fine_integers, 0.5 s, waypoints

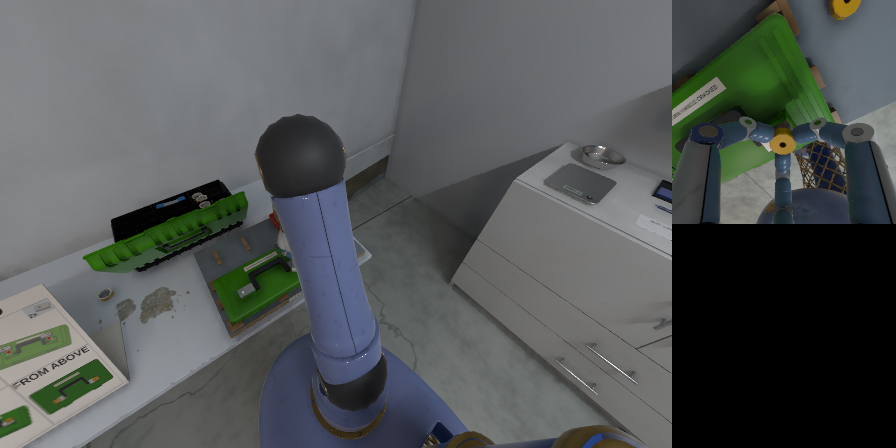R 405 -132 79, 1 0 -100, -93 -37 -1, 22, tips 0 -20 132, 16 9 132, -17 8 132. Base. Camera -3 96 724, 49 -47 -73, -69 -72 0
40482,-13192,7938,-25884,17624,-98,2249,0,-2048,13181,1616,901,13159,-1690,811,13215,0,0,0

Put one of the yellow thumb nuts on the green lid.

40487,-13211,7803,-15084,27476,14,743,0,-1744,12988,1116,565,12847,-1022,492,12904,2,-45,0
